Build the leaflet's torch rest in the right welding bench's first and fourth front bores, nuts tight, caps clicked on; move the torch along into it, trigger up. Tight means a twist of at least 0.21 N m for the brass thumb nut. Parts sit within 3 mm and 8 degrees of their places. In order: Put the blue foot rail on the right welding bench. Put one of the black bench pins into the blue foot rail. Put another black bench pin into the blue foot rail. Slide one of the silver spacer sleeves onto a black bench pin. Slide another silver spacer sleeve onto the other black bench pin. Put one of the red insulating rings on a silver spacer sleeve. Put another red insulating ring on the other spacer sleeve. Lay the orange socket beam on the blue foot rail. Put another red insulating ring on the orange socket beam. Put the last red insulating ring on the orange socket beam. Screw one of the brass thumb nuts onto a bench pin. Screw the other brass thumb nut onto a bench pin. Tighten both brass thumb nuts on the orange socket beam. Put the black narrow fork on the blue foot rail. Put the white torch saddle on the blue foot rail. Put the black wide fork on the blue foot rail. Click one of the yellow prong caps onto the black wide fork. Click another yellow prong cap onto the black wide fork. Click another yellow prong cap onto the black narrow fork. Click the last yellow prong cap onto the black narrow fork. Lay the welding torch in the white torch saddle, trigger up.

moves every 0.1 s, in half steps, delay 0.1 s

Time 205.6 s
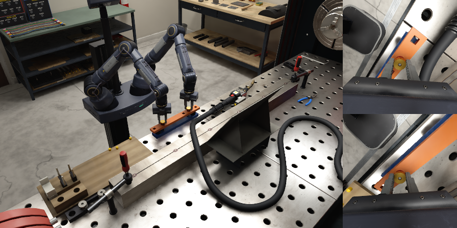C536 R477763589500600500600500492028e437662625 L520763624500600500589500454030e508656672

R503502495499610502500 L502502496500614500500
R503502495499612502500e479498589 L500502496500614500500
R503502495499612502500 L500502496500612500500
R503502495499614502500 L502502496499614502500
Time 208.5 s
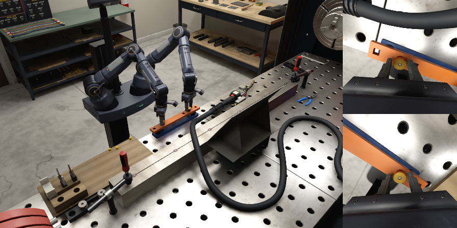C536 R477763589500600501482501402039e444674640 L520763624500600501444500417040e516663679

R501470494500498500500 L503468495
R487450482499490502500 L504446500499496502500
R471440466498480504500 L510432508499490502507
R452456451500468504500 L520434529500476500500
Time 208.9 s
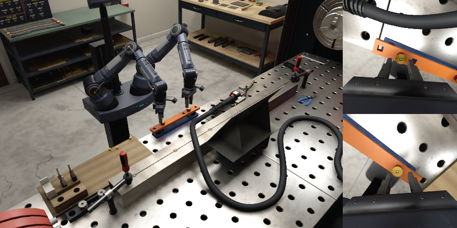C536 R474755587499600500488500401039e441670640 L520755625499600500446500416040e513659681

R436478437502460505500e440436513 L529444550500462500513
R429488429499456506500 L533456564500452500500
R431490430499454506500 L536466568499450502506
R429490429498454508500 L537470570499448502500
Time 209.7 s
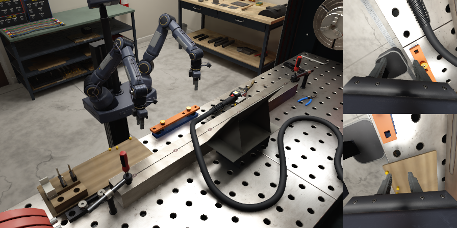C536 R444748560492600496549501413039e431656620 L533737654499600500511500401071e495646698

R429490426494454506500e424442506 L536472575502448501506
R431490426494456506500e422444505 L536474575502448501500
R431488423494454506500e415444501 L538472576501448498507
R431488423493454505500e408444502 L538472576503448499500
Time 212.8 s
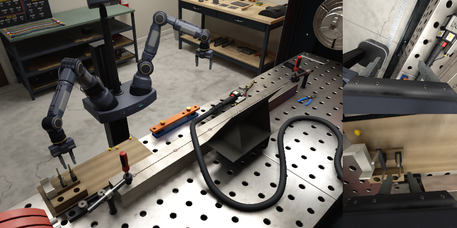C536 R365747487520595476577500563036e373658562 L550723693500600500586500449093e484642703

R498504495
R498516495
R498532495
R499552493
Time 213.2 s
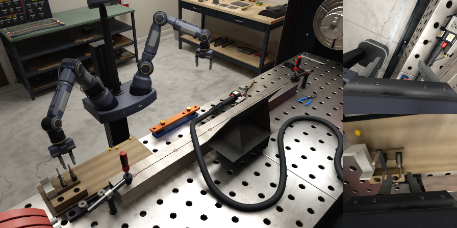C536 R365749487520595476577500563036e373659561 L550723694500600500586500449093e484642703

R499564493
R498566495
R498556495e476484514
R498544495e476480519
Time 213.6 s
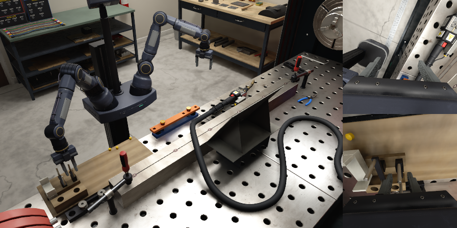C536 R365761487520595476577500563036e372664556 L550723693500600500586500449093e484642703

R497530494
R496516495
hold
hold
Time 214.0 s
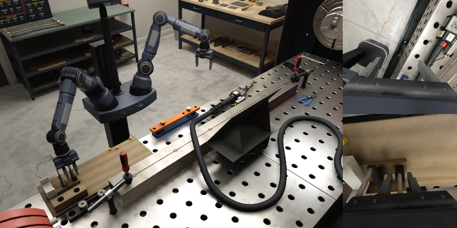C536 R365768487520595476578500563036e373667554 L550723693500600500586500449093e484642703

R499502493502500501464
hold
hold
hold
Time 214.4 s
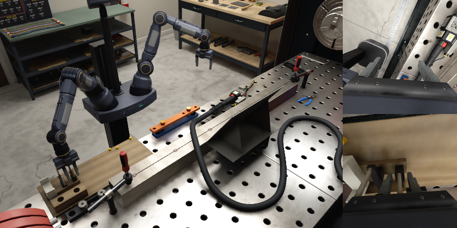C536 R365768487520595476577500563036e373667554 L550723693500600500586500449093e484642703

hold
R498502495
hold
hold
R498486495
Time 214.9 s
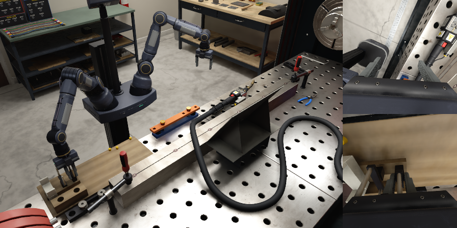C536 R365768487519595476577500563022e373667554 L550723693500600500586500449093e484642703

R498468495
R500440496
R506422501
R533434523
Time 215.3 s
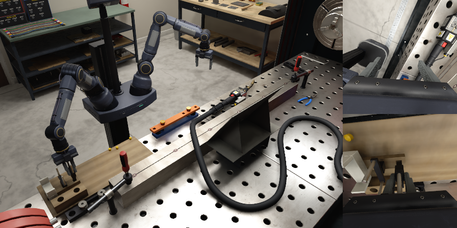C536 R366758488519595476577500563022e374663557 L550723693500600500586500449093e484642703

R559460546
R576480560
R581488565
R581492565
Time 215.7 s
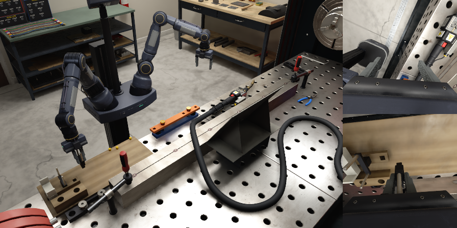C536 R379750499520595476577500563022e376653567 L550723694500600500586500449093e484642703

R582492566
R581492565499500502500
R578490561e469446597
R581490561
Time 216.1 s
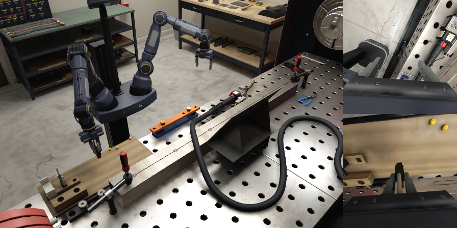C536 R397749515519595476577500563022e380646578 L550723693500600500586500449093e484642703

R581492561499502502500
R581490561
R582490559
R584490560
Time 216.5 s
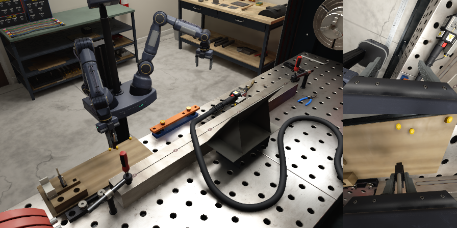C536 R415747530519595476578501563022e386641588 L550723694500600500586500449093e484642703

R580490558e477468592
R578492557497502501500e481470592
R580492558e483474593
R581492556e485476594
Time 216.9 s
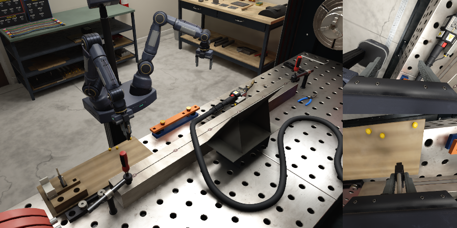C536 R432746546519595476578501562022e394639597 L550723694500600500586500449093e484642703

R585492561500502500500e488480596
R585492561500500500500
R588490564
R584492567
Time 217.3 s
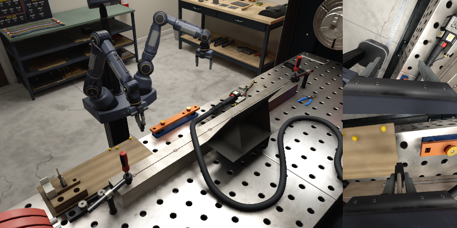C536 R451744562519595476578500563022e404640609 L550723694500600500586500449093e484642703

R584492567498500499500
R586492568
R588492569
R588492572
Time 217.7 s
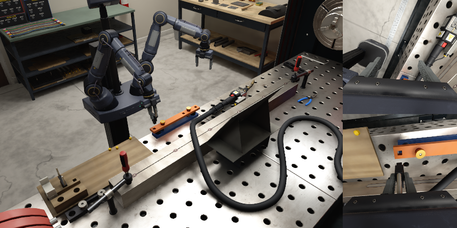C536 R468743577519595476578500563022e412643620 L550723694500600500586500449093e484642703

R587492571
R587494571e489506590
R586494568e488508587
R587494571503500499500e490512581
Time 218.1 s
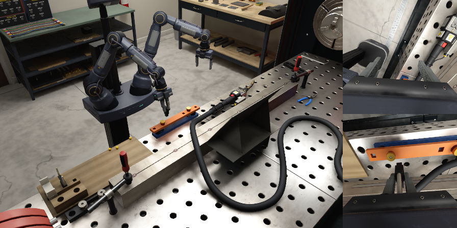C536 R486741593519595476578501563022e421648631 L550723694500600500586500449093e484642703

R587492571
R588492569
R587492571
R586494568
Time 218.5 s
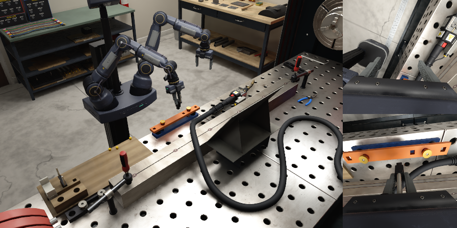C536 R505740609519595477578500563022e430657638 L550723694500600500586500449093e484642703

R588494569
R589494570
R589496570
R581516561
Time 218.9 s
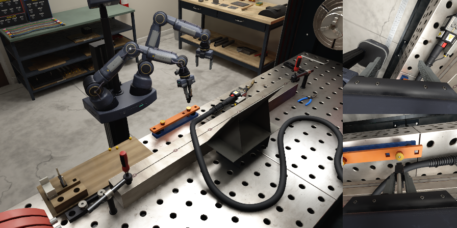C536 R522738624519595477578500563022e440669642 L550723694500600500586500449093e484642703

R567536548499498497500
R545540527
R522534510
R510518499
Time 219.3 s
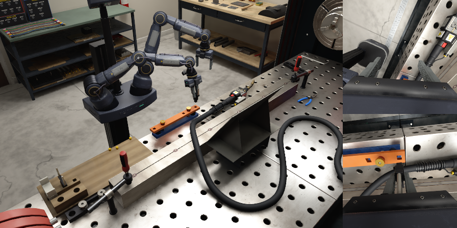C536 R533746633519595476578500563022e449685642 L550723694500600500586500449093e484642703

R507506499
hold
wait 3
R510498499
hold
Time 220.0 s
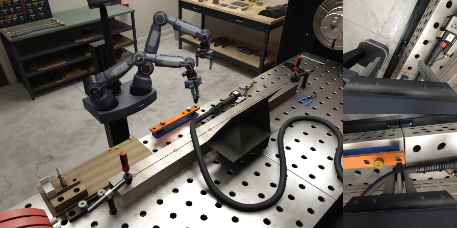C536 R533747633520595476577499563022e449686642 L550723694500600500586500449093e484642703

R509500500
hold
hold
R505512498
R505526498
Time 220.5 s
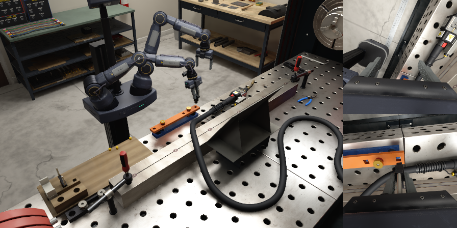C536 R533747633520595476578500563022e449686642 L550723694500600500586500449093e484642703

R505534498
R505532498
R504526500e471474557
R506518501
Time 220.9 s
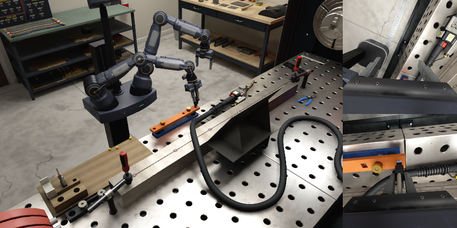C536 R533754633520595476578500563022e450687643 L550723694500600500586500449093e484642703

R507510499
hold
hold
hold
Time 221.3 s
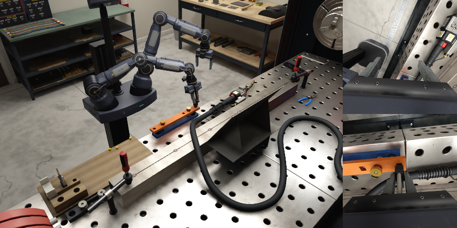C536 R533757633520595476578500563022e450689644 L550723694500600500586500449093e484642703

hold
hold
R508498502
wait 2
R508508502
R508516502
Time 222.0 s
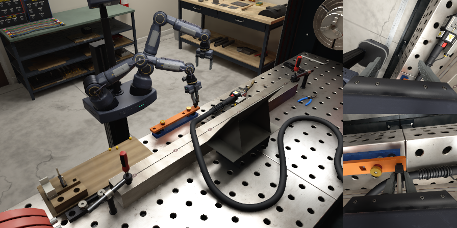C536 R533756633520595476578500563022e450689644 L550723694500600500586500449093e484642703

R508518502
R508516502502500501510
R508512502502500501509
hold
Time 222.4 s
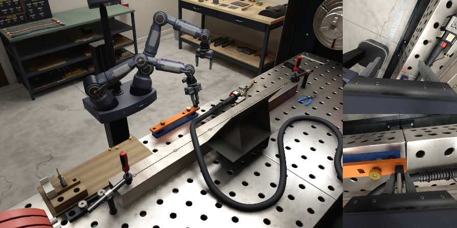C536 R533760633519595476578500563022e450690645 L550723694500600500586500449093e484642703

hold
hold
hold
hold
R506502497
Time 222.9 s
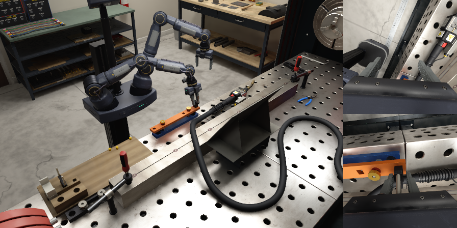C536 R533760634519595476577500563031e451691644 L550723694500600500586500449093e484642703

hold
hold
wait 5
R508488498
R506468497
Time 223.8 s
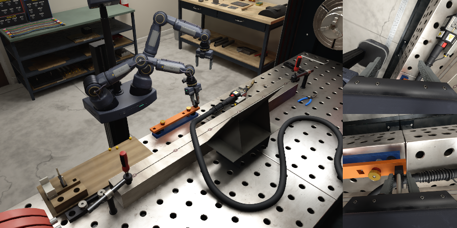C536 R533760634519595476578500563031e451691644 L550723694500600500586500449093e484642703

R506442497
R503422495500502500500
R491414484500504500500
R476418473500508500504
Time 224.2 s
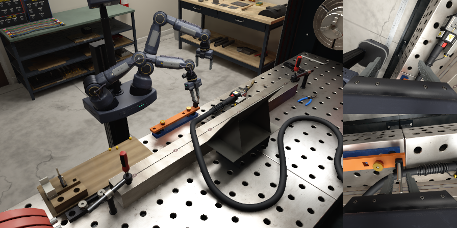C536 R532748633520595476578500563031e449686643 L550723694500600500586500449093e484642703

R455436457499512502500
R437456440501516503508
R425478429502518501500e409402546
R421494427502520501512
